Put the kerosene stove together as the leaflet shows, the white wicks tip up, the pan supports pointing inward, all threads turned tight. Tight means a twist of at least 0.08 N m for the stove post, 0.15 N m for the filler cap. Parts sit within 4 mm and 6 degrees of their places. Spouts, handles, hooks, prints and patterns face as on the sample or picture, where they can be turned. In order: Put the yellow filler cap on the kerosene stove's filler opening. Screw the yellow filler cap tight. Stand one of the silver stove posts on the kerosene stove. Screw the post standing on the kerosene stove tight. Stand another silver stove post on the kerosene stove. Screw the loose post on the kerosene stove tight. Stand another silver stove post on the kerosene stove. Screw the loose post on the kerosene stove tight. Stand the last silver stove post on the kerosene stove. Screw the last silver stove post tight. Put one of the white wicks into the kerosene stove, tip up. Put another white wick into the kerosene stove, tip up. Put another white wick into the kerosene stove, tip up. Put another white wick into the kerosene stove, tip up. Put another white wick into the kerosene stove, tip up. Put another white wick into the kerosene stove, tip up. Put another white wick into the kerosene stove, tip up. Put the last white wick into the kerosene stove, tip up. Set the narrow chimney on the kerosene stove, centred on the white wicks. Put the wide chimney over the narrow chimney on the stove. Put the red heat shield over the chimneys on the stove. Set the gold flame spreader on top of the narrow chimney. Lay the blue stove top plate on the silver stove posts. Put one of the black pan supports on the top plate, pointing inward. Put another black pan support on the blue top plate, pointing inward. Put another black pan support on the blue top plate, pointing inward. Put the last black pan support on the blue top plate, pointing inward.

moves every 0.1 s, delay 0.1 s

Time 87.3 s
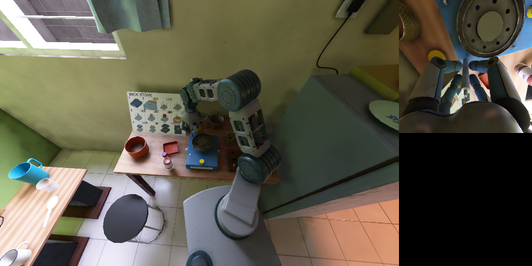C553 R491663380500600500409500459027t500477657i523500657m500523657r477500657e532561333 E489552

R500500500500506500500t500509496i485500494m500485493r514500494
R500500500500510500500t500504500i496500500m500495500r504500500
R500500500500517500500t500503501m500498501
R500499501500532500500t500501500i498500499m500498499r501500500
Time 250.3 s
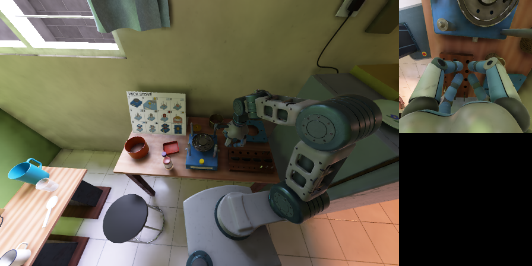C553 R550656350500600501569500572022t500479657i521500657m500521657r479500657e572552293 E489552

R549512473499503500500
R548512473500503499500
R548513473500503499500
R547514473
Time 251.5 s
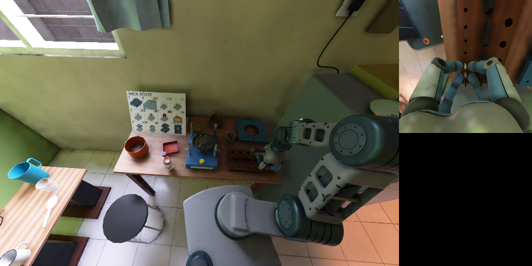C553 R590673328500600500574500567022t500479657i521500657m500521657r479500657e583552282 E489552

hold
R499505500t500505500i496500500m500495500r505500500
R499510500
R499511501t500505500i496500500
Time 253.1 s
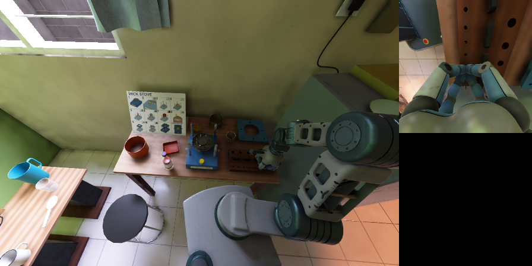C553 R590674328500600500574500567001t500491657i510500657m500511658r490500658e583553284 E489552

R493472506
R483473514500501500500i484500490m500481489r519500489
R472477522499502500500t500513493i482500489m499479488r521500488
R464481529499503500500t500515491i480500487m499477486r523500486
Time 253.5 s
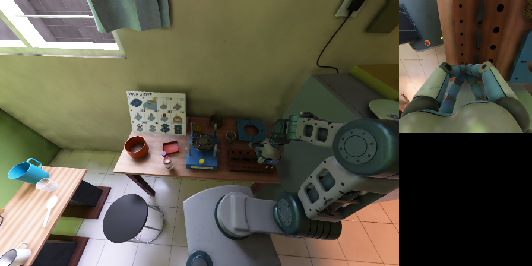C553 R585663332500600501576499566000t500491658i510500657m500511658r491500658e581550278 E489552

R460484531500503500500i479500487m499476485r524500485
R457487531500502500500m499476485e490503520
R455488529500502501500t500515491m499476485e489504522
R453487525500503501500e488503521
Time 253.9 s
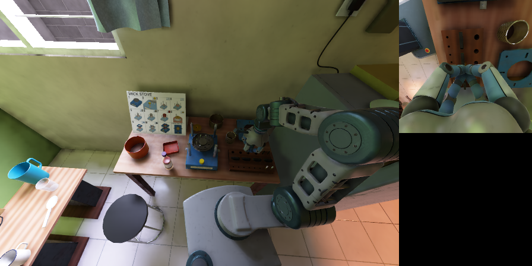C553 R567657344501600500578500563000t500492657i510500657m500510658r491500658e578550285 E489552

R451487522500503500500e486503520
R450487516500502500500
R448487511500502501500
R447487506500503501500
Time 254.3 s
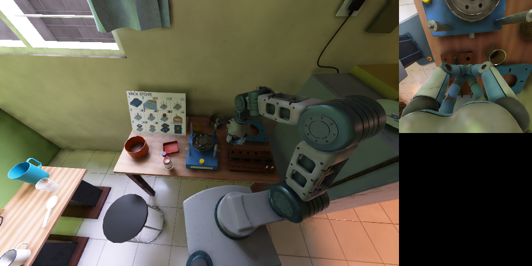C553 R547651352501600500580500560000t500492657i510500657m500510658r491500658e572551293 E489552

R447488502500503500500
R448489500501502500500
R450492499500502500500
R457499498500502501500t500513493i482500489m499479488r521500488
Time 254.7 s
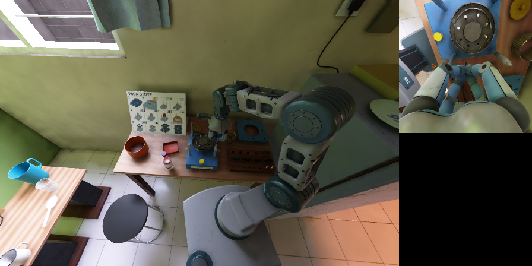C553 R524646353501600500583499556000t500492657i510500657m500510658r491500658e564552299 E489552

R466505498500502501500t500514492i480500488m499477487r523500486
R479509499t500515491i479501486m499476485r524500484
R490512500t500511494i485501491m499482490r518501489
R498510500m499482489
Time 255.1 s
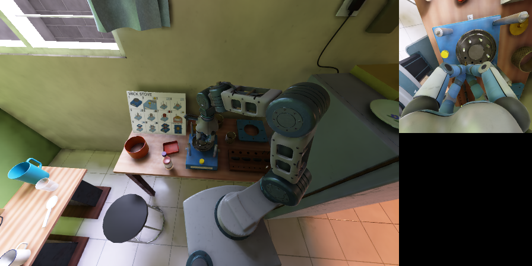C553 R512648352500600500584500554000t500492657i510500657m500510658r491500658e557553305 E489552

R500505500i485501491m499482489
R501502500i485501491m498482489
Ri485501491m498482489r518501489
R500501500i485501491m498482489r518501489
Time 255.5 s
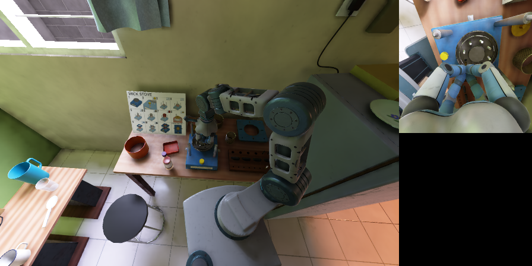C553 R511651352500600500584500554000t500491658i510500657m500510658r491500658e556554306 E489552

Ri485501491m498482489r518501489
Ri485501491m498482489r518501489
Ri485501491m498482489r518501489
Ri485501491m498482489r518501489
R501502500i485501491m498482490r518501489
R502506499i485501491m498482490r518501489
R501509499i485501491m498482490r518501489
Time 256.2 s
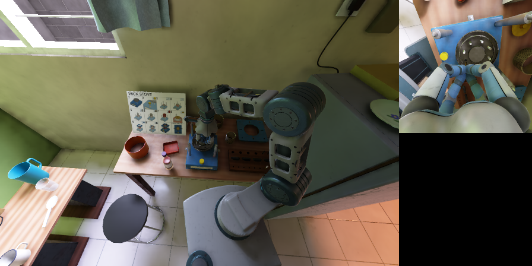C553 R512652352500600500584500554000t500491658i510500657m500511658r491500658e556554306 E489552

R500511499t499511494i485501491m498482489r518501489
R500512500t499511494i485501491m498482489r518501489
R500512500t499511494i485501491m498482489r518501489e496506501
R500511500t499511494i485501491m498482489r518501489
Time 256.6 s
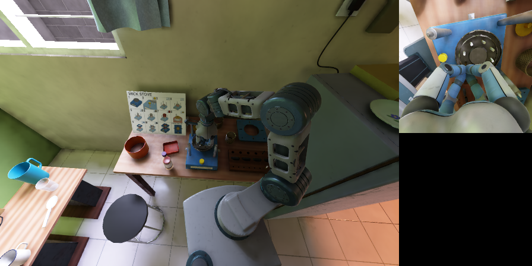C553 R512656352500600500584500554000t500491658i510500657m500510658r491500658e555555307 E489552

R500512500i484501491m498481489r519501489
R500515501t499513493i482501489m498479487r521501487
R500516500t499514492i480501488m498477486r523501485
R500515500t499515491i479501487m498476485r524501484
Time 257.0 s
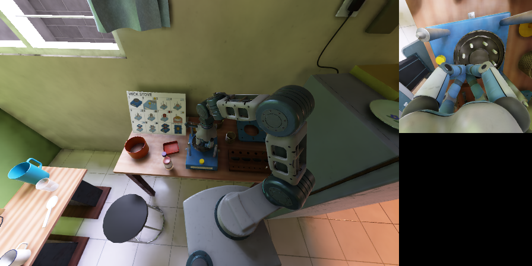C553 R512662352500600500584500554000t500491658i510500657m500510658r491500658e553557308 E489552

R500514500t499515491i479501487m498476485r524501484
R500511500t499515491i479501486m498476485r524501484
R500506500t499515491i479501486m498476485r524501484
Rt499515492i479501487m498476485r523501485
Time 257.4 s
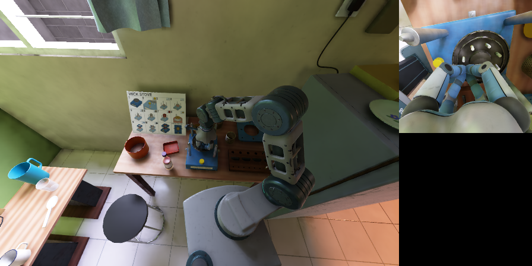C553 R512666352500600500584500554000t500492657i510500657m500510658r492500657e552559310 E489552

Rt499515492i479501487m498476485r523501485
Rt499515492i479501487m498476485r523501485
Rt499511493i484501490m498481489r518501489
Rt500504498i494500497m499494497r506500497
R500502500t500499500i501500500m500501500r499500500
R500501500t500497500i503500500m500503500r497500500
R500498500t500495500i505500500m500505500r495500500
R501489500t500488499i513500500m500511499r487500500
R501478500i514500500m500509499r486500500
R504466500t500494500i507500501m500505500r492500500
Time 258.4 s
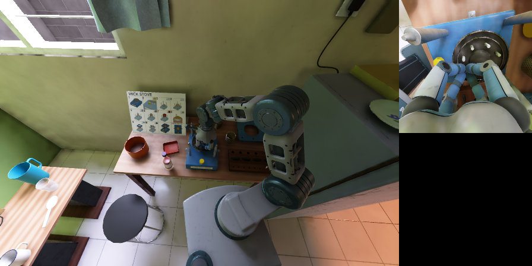C553 R512664352500600500584500554012t500485658i515500657m500516658r486500657e553558309 E489552

R509460500500499500500i501500500m500501500r498500500
R518463500500498500500i497500500
R528472501500498499500
R539486502499498499500r501500500
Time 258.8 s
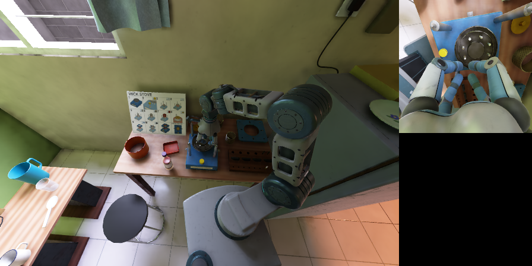C553 R516649352499600501583500556023t500479658i522500657m500521658r479500657e559553303 E489552

R547498502499498500500
R553506501500498500500
R555510499500498499500
R554512496500498499500
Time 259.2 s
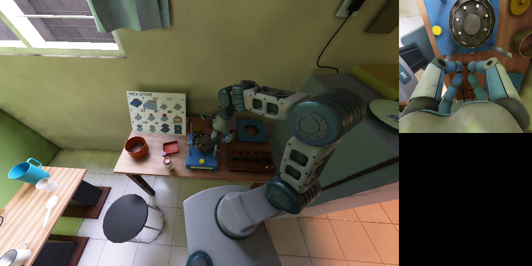C553 R534646353499600500581500558023t500479658i520500657m500521658r479500657e568551296 E489552

R553512493500498500500
R553512488500498500500
R552512484500498499500
R550512479500498499500
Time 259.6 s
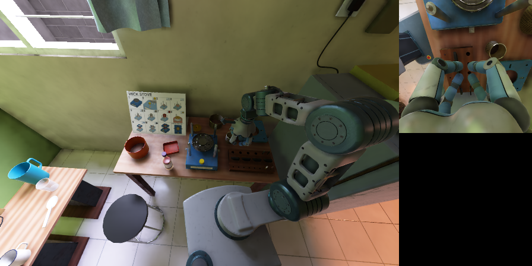C553 R557651351499600500580501561023t500479658i520500657m500521658r479500657e575550290 E489552

R548511475500498500500
R546512472500498500500
R545513470500497499500e509501478
R543516470e508502483
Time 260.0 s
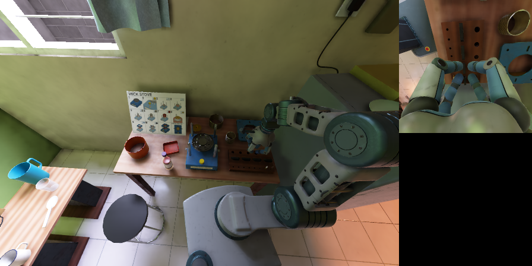C553 R578657341499600500578501563023t500479658i520500657m500521658r479500657e580550282 E489552

R540520471500498499500e509504489
R531525479500498500500
R520528485
R510524493
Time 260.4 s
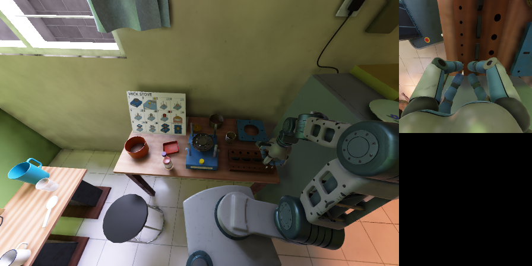C553 R595665330500600500575500566023t500479658i520500657m500521658r479500657e583551278 E489552

R504517497500499499500
R501509499
hold
hold
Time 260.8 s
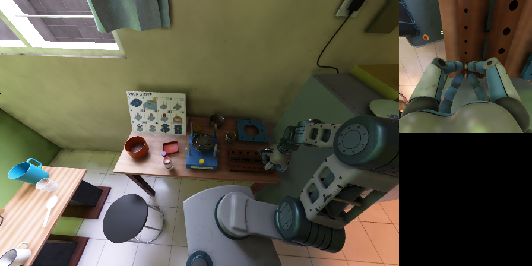C553 R598673327500600500574500567023t500479658i520500657m500521658r479500657e585553282 E489552

hold
R500505501t500505500i496500500m500495500r505500500
R500510501
R499511500t500505500m500495500r505500500
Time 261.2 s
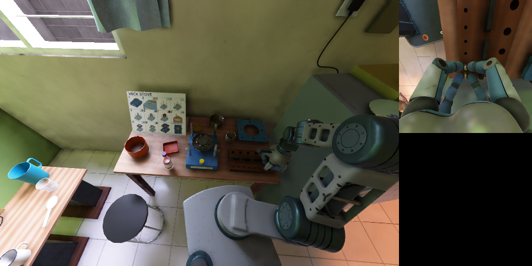C553 R598674328500600500574500567019t500481658i519500657m500519658r481500657e586553282 E489552

R499508500t500505500i496500500m500495500r505500500
R500504500t500505500i496500500m500495500r505500500
Rt500505500i496500500m500495500r505500500
Rt500506500i496500500m500494500r505500500
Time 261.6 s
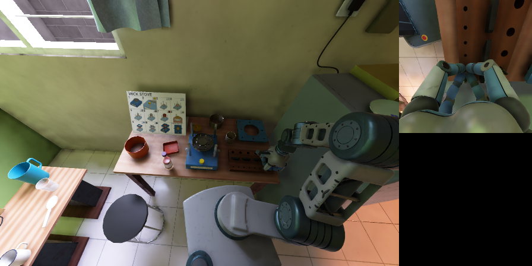C553 R597677327500600500574500567007t500488658i514500657m500513658r487500658e586554285 E489552

R500500500t500506500i496500501m500494500r505500500
Rt500501499i495500500m500499499r506500499
Ri494500500r500500499
R500500500t500506497i495500497m500493496r505500497
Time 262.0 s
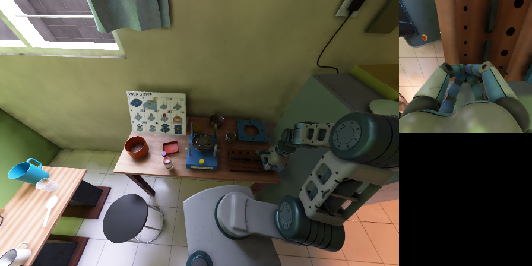C553 R597677328500600500574500567003t500490659i512500659m500512659r490500659e586554285 E489552

R500498500t500512495i488500492m500484492r514500492
R500491500t500516492i481500487m500477487r522500487
R499484500t500513494i484500491m500480490r518500490
R496478502500499500500t500512493
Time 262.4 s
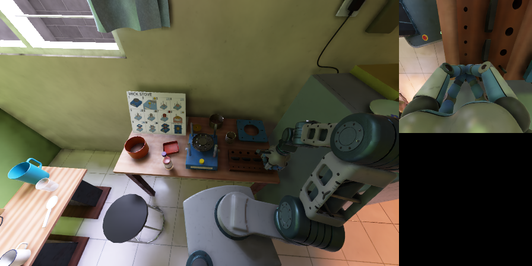C553 R597674327500600500574500567000t500492658i510500657m500511658r491500657e586554284 E489552

R490475505500497500500i485500491
R479475511500494500500t500513493i483500490m500479488r519500489
R468478516500492500500t500514492i481500488m500477486r521500487
R459481520500490500500t500516491i479500487m500475484r523500486
